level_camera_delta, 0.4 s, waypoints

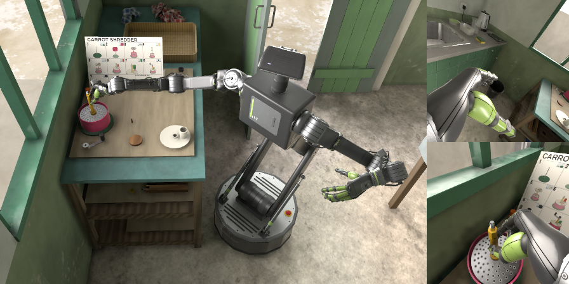R -569 1397 1429, -55 80 -23, -41 -2 91, 4, tips 16 33 124, 17 59 125, 7 45 63, -10 43 56, -22 42 51. L 476 1198 830, -71 50 50, 57 -1 82, 96, tips 15 12 123, 21 -106 124, 4 -106 125, -13 -107 122, -28 -104 102. Base. Camera 1575, 2 77 64, 100 -3 0

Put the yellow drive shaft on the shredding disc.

R500503501500500500497t501514496i502486495m500500500r500500500l500500500 L501500500500500500500 B500500500
